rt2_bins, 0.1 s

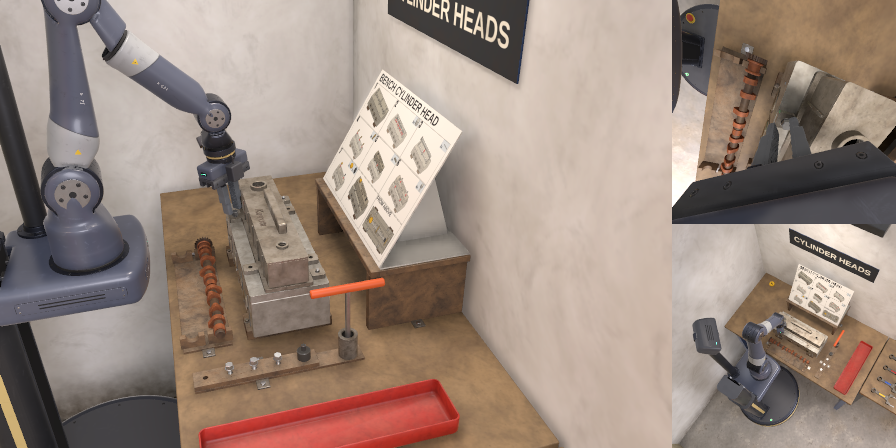R 375 27 137, 9 0 -100, 79 61 7, 18. Base. Camera 261 -1239 793, 24 84 -49, 96 -28 -1

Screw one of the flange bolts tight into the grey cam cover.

0 129 128 126 123 129 171 212 128 128 128
